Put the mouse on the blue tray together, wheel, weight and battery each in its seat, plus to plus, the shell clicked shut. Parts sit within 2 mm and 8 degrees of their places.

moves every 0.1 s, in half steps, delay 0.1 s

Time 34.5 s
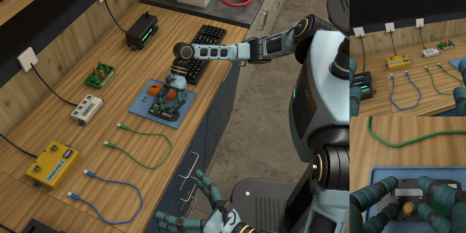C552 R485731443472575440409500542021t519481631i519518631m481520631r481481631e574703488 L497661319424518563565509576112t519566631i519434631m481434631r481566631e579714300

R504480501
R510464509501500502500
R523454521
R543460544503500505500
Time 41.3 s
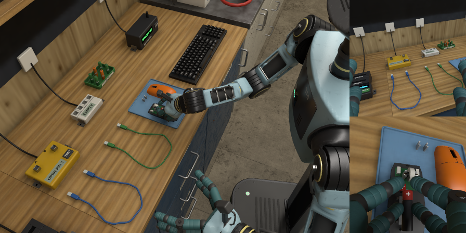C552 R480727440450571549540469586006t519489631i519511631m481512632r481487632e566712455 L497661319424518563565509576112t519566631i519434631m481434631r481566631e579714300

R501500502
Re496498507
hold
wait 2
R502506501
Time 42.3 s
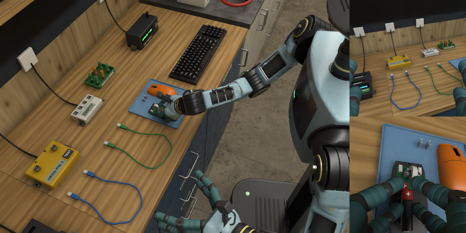C552 R480729439450571549540469586006t519489631i519511631m481512632r481487632e566712456 L497661319424518563565509576112t519566631i519434631m481434631r481566631e579714300

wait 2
Rm500499499r500501499
Rm500500499
Rt500499500i500501500m500501500r500499500
Rt500496500i500504500m500502500r500497500
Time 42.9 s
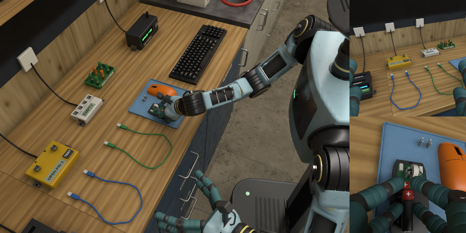C552 R480730439450571549540469586006t519489631i519511631m481513632r481486632e567713456 L497661319424517563565509576112t519566631i519434631m481434631r481566631e579714300

Rt500494500i500506500m500504500r500495500
Ri500506500m500506499r500494499
Rm500506499r500497499
Rr500499499
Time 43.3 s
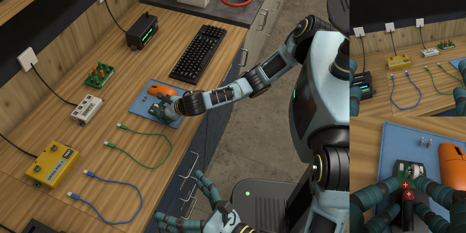C552 R480730439450571549540469586017t519483631i519516631m481516631r481482632e567713456 L497661319424518563565509576112t519566631i519434631m481434631r481566631e579714300

Rm500504500r500501500
R503494503498500501500r500501500
R503488503493500502500
R505484506483500507500
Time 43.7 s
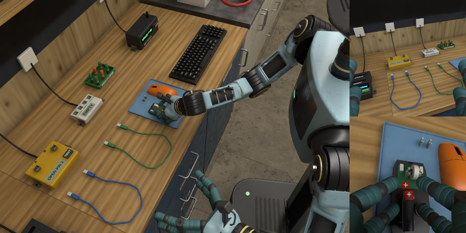C552 R480730439450571549540469586018t519483631i519518631m481519631r481482631e567713456 L497661319424518563565509576112t519566631i519434631m481434631r481566631e579714300

R506486508475500513500m500499500
R507488511468502517500m500498500
R505488510468502517500
R506490508471502514500
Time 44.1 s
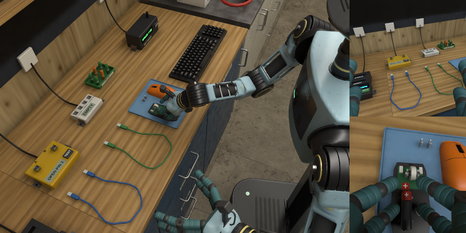C552 R480727440445574538542486590019t519483631i519518631m481519631r481482631e570714457 L497661319424517563565509576112t519566631i519434631m481434631r481566631e579714300

R505492506478500512500
hold
hold
hold
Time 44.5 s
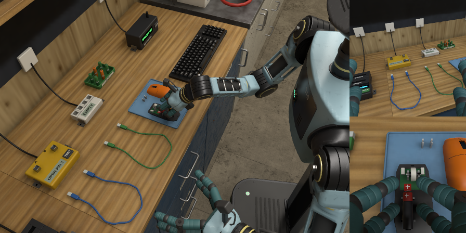C552 R481726441440575529543500590019t519483631i519518631m481518631r481482631e575716459 L497661319424517563565509576112t519566631i519434631m481434631r481566631e579714300

R501498502
hold
Rt500504500i500495500m500496500r500505500
hold
Rt500504500i500495500r500505500
Rt500504500i500495500m500496500r500505500
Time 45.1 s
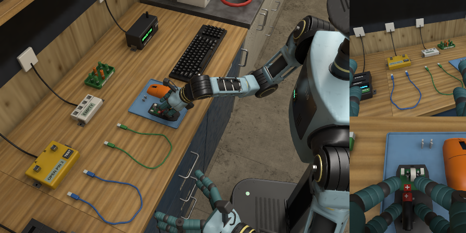C552 R481726441440575529543500590012t519486631i519514631m481515631r481486631e575716459 L497661319424518563565509576112t519566631i519434631m481434631r481566631e579714300

Rt500504500i500495500m500496500r500505500
Rt500504500i500495500r500505500
Rt500504500i500495500m500496500r500505500
Rt500504500i500495500m500496500r500505500
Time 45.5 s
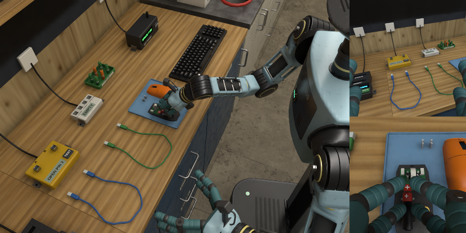C552 R481726441440575529543499590002t519490631i519509631m481511631r481491631e575716459 L497661319424518563565509576112t519566631i519434631m481434631r481566631e579714300

Rt500504500i500496500m500496500r500504500
Rt500504500m500496500
R502504501m500496501
R502510501t500502499i500496498m500498499r500503498
R502516501t500504498i500492497m500495498r500507497e504500507
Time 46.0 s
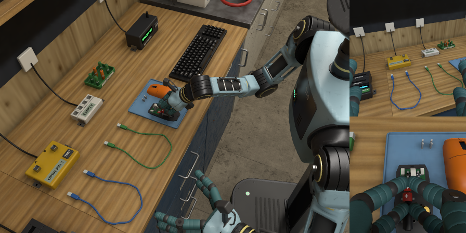C552 R481726441440575529543500590000t519494632i519507632m481508631r481494632e575716459 L497661319424518563565509576112t519566631i519434631m481434631r481566631e579714300

R502516501m500495497
R504516501i500492497r500507497
R503516503
R503516503
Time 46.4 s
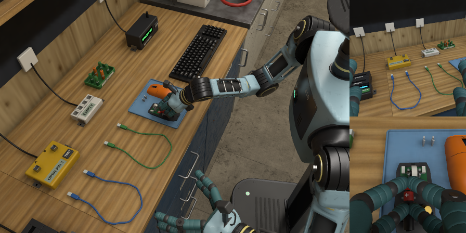C552 R481728441440574529543500590000t519494631i519506632m481508631r481495631e575716460 L497661319424517563565509576112t519566631i519434631m481434631r481566631e579714300

Ri500493497
hold
Rt500503498i500494497
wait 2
R503494503
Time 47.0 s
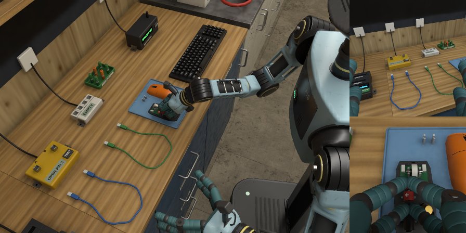C552 R481729441440574529543500590000t519493631i519506631m481508631r481495631e576716460 L497661319424517563565509576112t519566631i519434631m481434631r481566631e579714300

R506480502t500503499
R516472503
R527470502i500495498r500505498
R525480501r500505498
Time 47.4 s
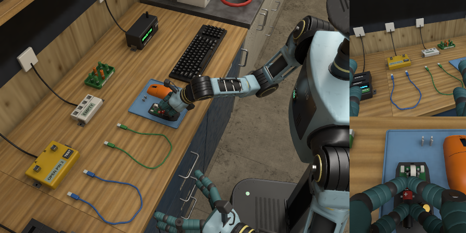C552 R482726441440575529543500590000t519493631i519505631m481508631r481495631e576716460 L496661319424518563565509576112t519566631i519434631m481434631r481566631e579714300

Ri500496498
Rt500503499m500496499
hold
Rm500496498
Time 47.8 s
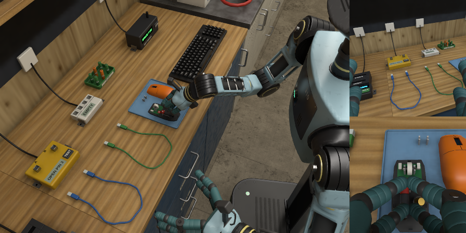C552 R484725441440575529543500590000t519493631i519506631m481508631r481495631e577717460 L497661319424518563565509576112t519566631i519434631m481434631r481566631e579714300

Rt500502499
R504494501500496500500t500498500i500500499m500499499r500500499
R502492501499490502500t500491500i500509500m500506500r500492500
R501490502499478502500t500487500i500514500m500510500r500486500
R501490502499468504500m500510500
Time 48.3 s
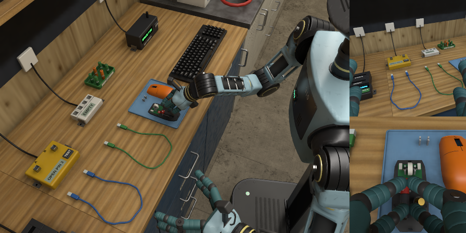C552 R484724441439575527541500591001t519491631i519507631m481509631r481494631e577717460 L497661319424517563565509576112t519566631i519434631m481434631r481566631e579714300

R503490505501462504500t500495500e521496548
R502492507500458506500i500503500m500503500
R502494509501456504500r500499500
R502496509501454504500i500499500
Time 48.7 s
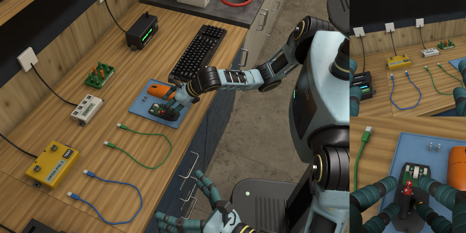C552 R484723441433573515521500598022t519481631i519519631m481518631r481482631e580716467 L497661319424517563565509576112t519566631i519434631m481434631r481566631e579714300

R502496507501454504500t500501500
R502496507500454506500
R502498507498454506500t500501500i500499500m500499500r500501500
R502498507498456506500
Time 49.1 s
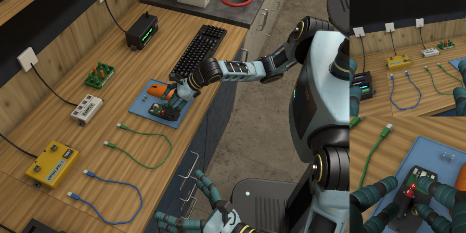C552 R484722441430571496494499600021t519481631i519519631m481518631r481481631e584714476 L497661319424517563565509576112t519566631i519434631m481434631r481566631e579714300

R502498509501456504500e513472554
R504498507501456504500
R503498509501454504500
R504498507500454506500
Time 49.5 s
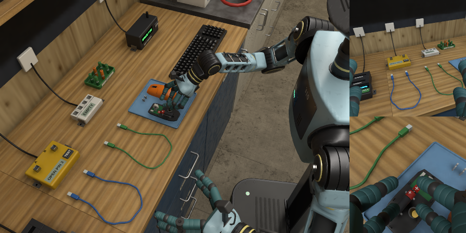C552 R484722442432569476465498594020t519482631i519518631m481517631r481482631e587709487 L497661319424517563565509576112t519566631i519434631m481434631r481566631e579714300

R502498509500454506500
R502498509500454506500
R502500509501456504500
R502502509501456504500
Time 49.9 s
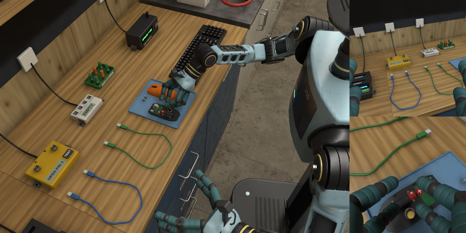C552 R484722443438567460444497583020t519482631i519518631m481517631r481482631e587705492 L497661319424517563565509576112t519566631i519434631m481434631r481566631e579714300

R502502509499458504500
R502504509499460504500
R503508505499468504500
R504510501501478502500
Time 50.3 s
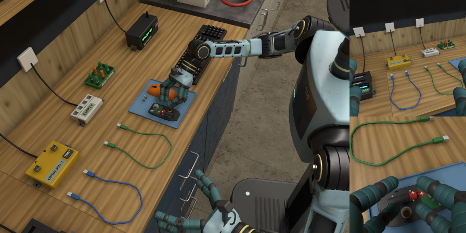C552 R484722444448566446425495566020t519482631i519518631m481517631r481482631e585702495 L497661319424518563565509576112t519566631i519434631m481434631r481566631e579714300

R504508499
hold
R502500501
hold
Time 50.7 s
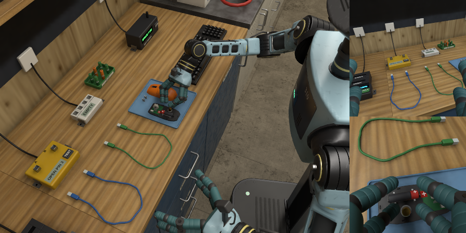C552 R485724444453566441419494558020t519482631i519518631m481517631r481482631e584701495 L497661319424518563565509576112t519566631i519434631m481434631r481566631e579714300

hold
R502508499498500499500
R502516499499498498500
R502526499499498496500
R502530501
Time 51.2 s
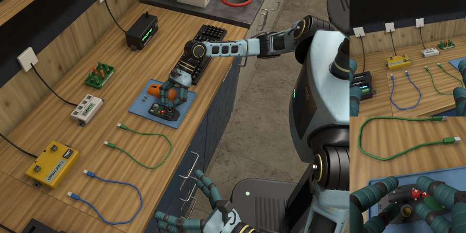C552 R485725444454566440419495558020t519482631i519518631m481517631r481482631e584702494 L497661319424518563565509576112t519566631i519434631m481434631r481566631e579714300

R502528501
R502522501
hold
hold
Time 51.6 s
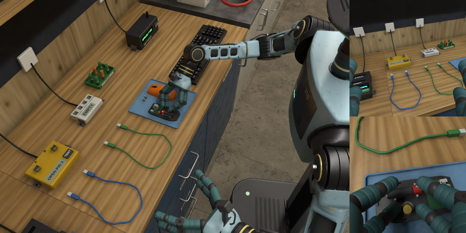C552 R485730444455566440418496558020t519482631i519518631m481517631r481482631e584703493 L497661319424518563565509576112t519566631i519434631m481434631r481566631e579714300

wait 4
R502498499
hold
hold
hold
Rt500507500i500493500m500494500r500507500
hold
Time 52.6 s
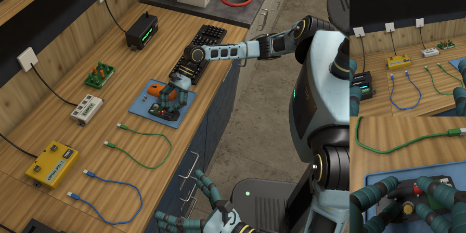C552 R485730444455566440418496558019t519482631i519518631m481517631r481482631e584703493 L497661319424518563565509576112t519566631i519434631m481434631r481566631e579714300

hold
Rm500496500
Rm500494500r500505499
Rm500492500r500506499
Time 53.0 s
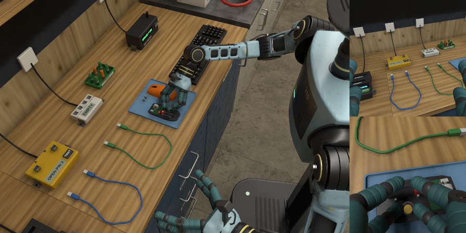C552 R485730444455566440418496558006t519489631i519511631m481513631r481487632e584703493 L497661319424518563565509576112t519566631i519434631m481434631r481566631e579714300

Rm500490499r500508498
Rm500489497r500510497
Rm500488495r500511495
Rm500491495r500513494
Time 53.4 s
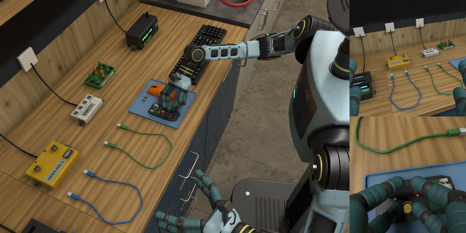C552 R485730444455566440418496558006t519489631i519511631m481512633r481487632e584703493 L497661319424518563565509576112t519566631i519434631m481434631r481566631e579714300

hold
hold
hold
R501494498503498497500
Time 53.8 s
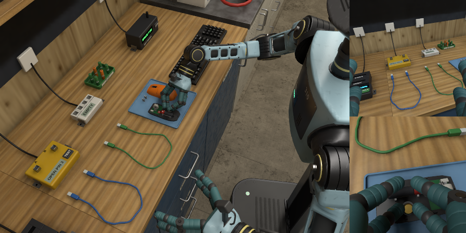C552 R485730444455566440418496558006t519489631i519511631m481513632r481489631e584703493 L497661319424518563565509576112t519566631i519434631m481434631r481566631e579714300

R501490498509494492500
R499488496517490486500
R497490495524486482500
R496492493530482478500
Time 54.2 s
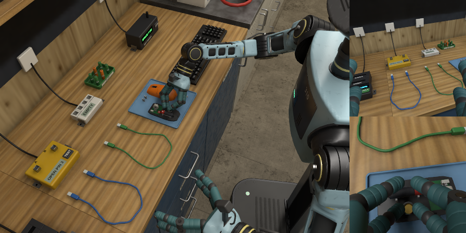C552 R485729443460572443416497554006t519489631i519511631m481513632r481489631e581701493 L497661319424518563565509576112t519566631i519434631m481434631r481566631e579714300

R494492492532482476500
R496492493530484478500
R495494494524486482500
R499496498516490490500
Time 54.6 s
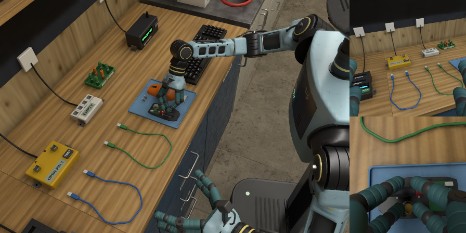C552 R484729442476585454411499545006t519489631i519511631m481513632r481489631e570697491 L497661319424518563565509576112t519566631i519434631m481434631r481566631e579714300

hold
R502498501
R502498501
hold
R502500501
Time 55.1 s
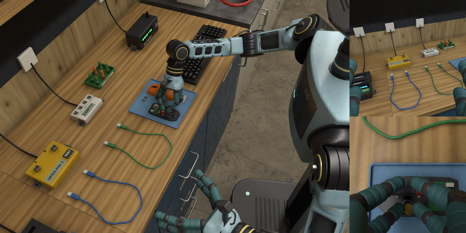C552 R484728442480588457409500542006t519489631i519511631m481513632r481489631e566695490 L497661319424518563565509576112t519566631i519434631m481434631r481566631e579714300

R504506499494500507500
R508512500490500512500
R508514502490500512500
R506512502
R502508501
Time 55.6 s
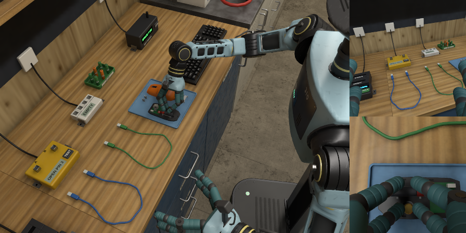C552 R484730442476585454409497542006t519489631i519511631m481513632r481489631e569697491 L497661319424518563565509576112t519566631i519434631m481434631r481566631e579714300

hold
hold
hold
Rm500498499r500501500
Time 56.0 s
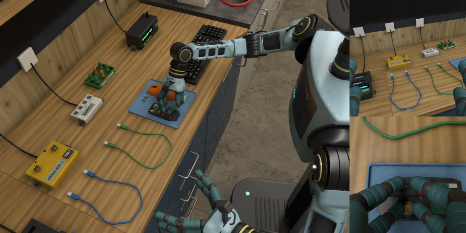C552 R484731442475585453409497542006t519489631i519511631m481513632r481489631e570698491 L497661319424518563565509576112t519566631i519434631m481434631r481566631e579714300

Rm500499500r500501500
Rt500499500i500501500m500501500r500499500
Rt500496500i500504500m500503500r500497500
Rt500494500i500506500m500505499r500495499
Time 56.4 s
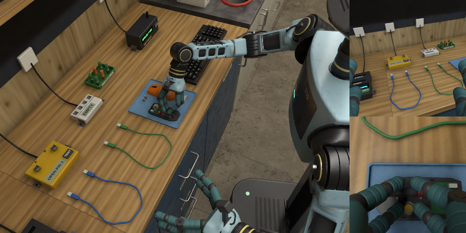C552 R484731442475585453409497542006t519489631i519511631m481514633r481488632e570698491 L497661319424518563565509576112t519566631i519434631m481434631r481566631e579714300

Rt500494500i500507500m500506499r500494499
Rm500503499
hold
R502498501t500499500r500499500
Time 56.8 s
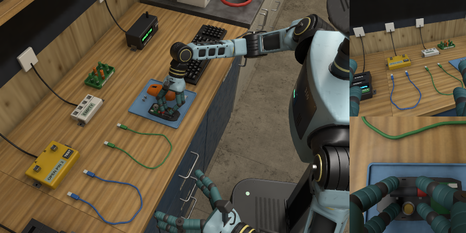C552 R484731442475585453409497542019t519482631i519517631m481519632r481482631e570698491 L497661319424518563565509576112t519566631i519434631m481434631r481566631e579714300

R502490501m500499500
R502480501500502500500
R502472501500508500500
R499470502501518498500
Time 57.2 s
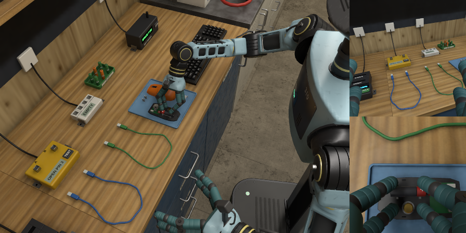C552 R484729442475585453410497542021t519482631i519519631m481519631r481481631e570697491 L497661319424518563565509576112t519566631i519434631m481434631r481566631e579714300

R501472502499526496500
R501476504500528494500
R501482504499524496500
R501486504499518496500
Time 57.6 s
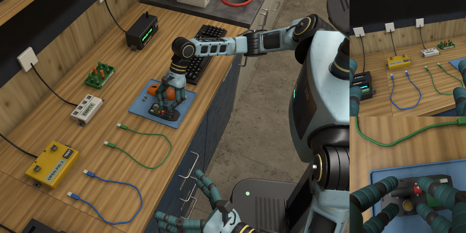C552 R484725443471586457416499555021t519482631i519519631m481519631r481481631e570697492 L497661319424518563565509576112t519566631i519434631m481434631r481566631e579714300

hold
hold
R502498501500502500500
hold
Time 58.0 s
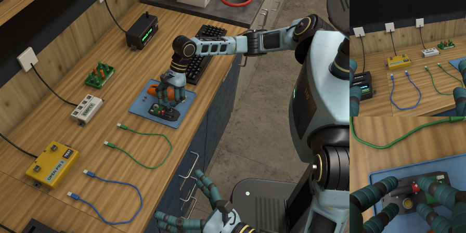C552 R484723443470586459420501560021t519482631i519519631m481519631r481481631e570696492 L497661319424518563565509576112t519566631i519434631m481434631r481566631e579714300

hold
R500498508499506502500t500494500i500506500m500506500r500494500
R497496516499512504500t500482500i500518500m500518500r500482500
R494494525498524506500t500476500i500523500m500524500r500476500
